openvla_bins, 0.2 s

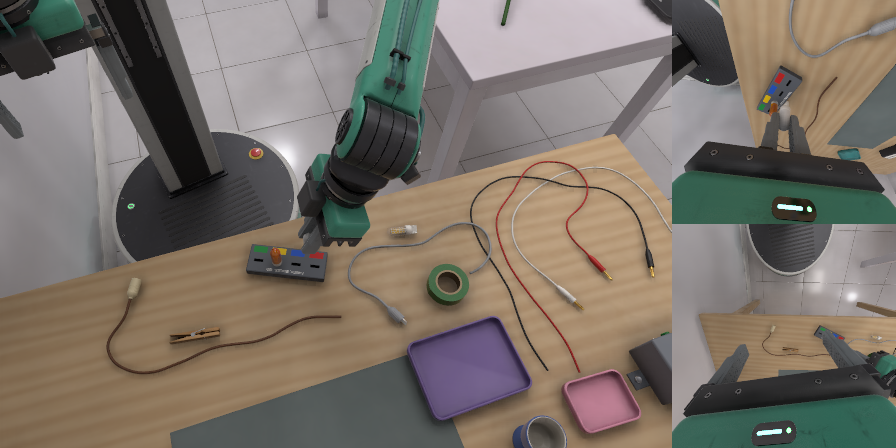R -295 -132 514, -1 50 87, 87 -42 25, 110. L -38 21 657, -40 54 74, 23 84 -49, 15. Camera 684, 1 -50 -87

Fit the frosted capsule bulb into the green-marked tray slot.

128 128 128 128 128 128 255 107 124 125 128 128 128 23
